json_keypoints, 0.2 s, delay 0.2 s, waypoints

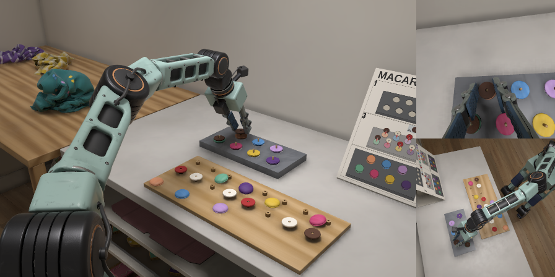R 856 122 861, 55 -3 -84, -6 -100 0, 31. Camera -259 -383 1421, 78 43 -44, 47 -88 -3
{"arm": {"points": [790.1, 126.0, 961.0, 857.2, 147.5, 860.6, 854.1, 96.3, 860.6]}}

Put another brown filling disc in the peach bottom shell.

{"arm": {"points": [791.2, 125.6, 952.1, 858.2, 144.2, 851.6, 855.4, 98.8, 851.6]}}
